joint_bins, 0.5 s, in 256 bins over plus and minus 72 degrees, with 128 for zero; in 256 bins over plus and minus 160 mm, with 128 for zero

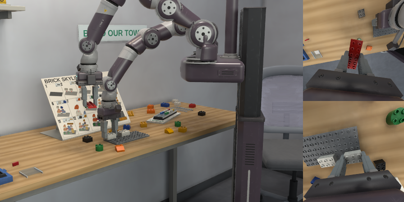R joints -38 77 21 44 0 38 74, 458 123 808, 0 0 -100, 59 81 1, 46. L joints 13 53 -6 103 0 29 109, 482 289 981, 0 0 -100, -85 -52 0, 31. Torso joints 823. Base. Camera -12 1624 1261, 18 -96 -19, -98 -18 -1

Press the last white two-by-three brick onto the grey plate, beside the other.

128 132 126 125 128 129 128 99 128 128 128 127 128 128 128 0 128 128 128 128
